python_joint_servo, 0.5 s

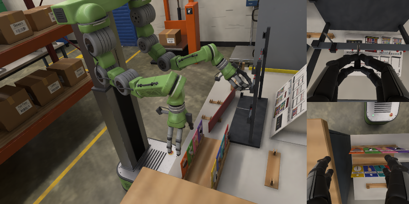R joints 20 -8 84 35 121 146 11, 501 -351 234, 0 0 -100, 0 100 0, 126, tips 18 -74 147, 18 74 147, -18 74 147, -18 -74 147. L joints -15 -1 42 74 12 -84 -51, 678 88 235, 73 0 -68, -1 100 0, 0, tips 19 10 145, 18 -5 144, -18 -16 146, -18 14 147. Torso joints 746. Base. Camera 791 -913 863, -47 68 -56, 87 46 -17
right.servo_j([0.348, -0.136, 1.475, 0.615, 2.117, 2.551, 0.198])
right.gripper.move(0.126)
right.move_thumb(0.018, -0.074, 0.147)
right.move_index(0.018, 0.074, 0.147)
right.move_middle(-0.018, 0.074, 0.147)
right.move_ring(-0.018, -0.074, 0.147)
left.servo_j([-0.258, -0.011, 0.737, 1.299, 0.217, -1.459, -0.899])
left.gripper.move(0.000)
left.move_thumb(0.019, 0.010, 0.145)
left.move_index(0.018, -0.005, 0.144)
left.move_middle(-0.018, -0.016, 0.146)
left.move_ring(-0.018, 0.014, 0.147)
torso.move(0.746)
base.move(0.000, 0.000, 0.000)

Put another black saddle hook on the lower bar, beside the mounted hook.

right.servo_j([0.349, -0.137, 1.475, 0.616, 2.117, 2.551, 0.198])
left.servo_j([-0.269, 0.037, 0.689, 1.249, 0.167, -1.372, -0.907])
left.move_thumb(0.019, 0.006, 0.143)
left.move_index(0.018, 0.000, 0.141)
left.move_middle(-0.018, -0.003, 0.141)
left.move_ring(-0.018, 0.000, 0.140)
